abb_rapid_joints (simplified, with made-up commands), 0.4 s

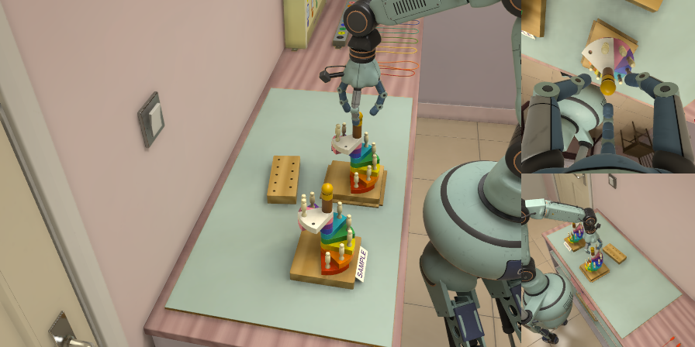R joints 141 15 109 7 64 75, -342 -278 245, 0 0 -100, -77 64 0, 57, tips 0 -36 146, 32 18 147, -31 18 146. Torso joints 205. Base. Camera 676 -863 978, -75 23 -62, 35 94 -7
MoveAbsJ [141.1,15.1,109.1,7.3,63.8,74.7], v10, fine, tool0;
g_MoveTo 56.6;
Set_thumb [0.0,-36.3,146.3];
Set_index [31.5,17.8,146.6];
Set_middle [-31.5,18.2,146.4];
Set_torso [205.3];
Set_base [0.0,0.0,0.0];

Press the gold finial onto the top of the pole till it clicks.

MoveAbsJ [142.0,12.7,101.3,6.7,74.0,75.2], v200, fine, tool0;
g_MoveTo 60.0;
Set_thumb [0.0,-37.5,146.2];
Set_index [33.3,18.6,146.5];
Set_middle [-33.2,19.4,146.3];
